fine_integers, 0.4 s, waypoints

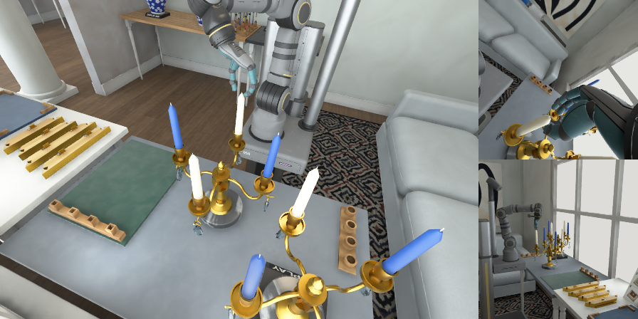R 283 -53 374, 3 2 -100, 26 96 3, 29, tips 12 18 105, 20 59 106, 5 60 105. Base. Camera 812 114 656, -69 -20 -70, -34 94 7
28256,-5308,37390,4115,30839,370,2878,1213,1850,10469,2023,5944,10560,484,6032,10503,0,0,0

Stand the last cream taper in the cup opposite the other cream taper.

28256,-5308,44190,4099,30847,386,2999,1229,1747,10466,2022,6000,10559,481,6056,10501,2,-5,0
